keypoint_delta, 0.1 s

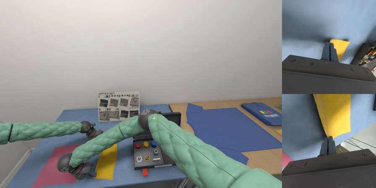R -296 804 272, 47 88 3, 88 -47 3, 2. L -307 804 502, 46 89 2, 89 -46 4, 2. Base. Camera 835, 0 55 83, 100 -1 0

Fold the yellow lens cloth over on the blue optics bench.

R489508498503499502510493503 L488509498502498502510494502 B500500500
